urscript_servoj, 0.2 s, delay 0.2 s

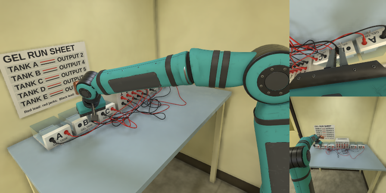R joints -5 9 94 -20 53 41, 838 4 101, 44 -24 -86, 46 89 -2, 11. Camera 258 506 505, 46 -80 -40, -88 -47 -7
servoj([-0.0861, 0.1501, 1.6372, -0.3577, 0.9328, 0.7157])
rq_move(231)

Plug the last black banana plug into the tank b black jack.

servoj([-0.0585, 0.1968, 1.6271, -0.1877, 0.8035, 0.3623])
rq_move(255)
